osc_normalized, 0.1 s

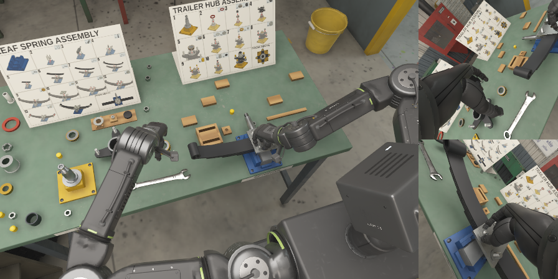R 426 -1 113, 0 1 -100, 90 43 0, 5, tips 8 25 105, 16 49 106, 6 37 62, -8 35 55, -18 34 49. L 452 310 233, 0 0 -100, -90 43 0, 45, tips 13 0 104, 13 -79 106, 6 -37 62, -8 -34 55, -18 -33 50. Base. Camera 41 323 988, 45 -17 -88, -30 -95 3

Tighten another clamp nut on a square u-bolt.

[0.000, 0.000, 0.000, 0.000, 0.000, 0.000, 1.00, 0.000, 0.000, 0.000, 0.000, 0.000, 0.000, 0.000, 0.000, 0.000, 0.000, 0.000, 0.000, 0.000, 0.000, 0.000, 0.000, 0.000, 0.000, 0.000, 0.000, 0.000, -0.11, 0.000, 0.000, 0.000, 0.000, 0.000, 0.000, 0.000, 0.000, 0.000, 0.000, 0.000, 0.000, 0.000, 0.000, 0.000, 0.000, 0.000, 0.000]
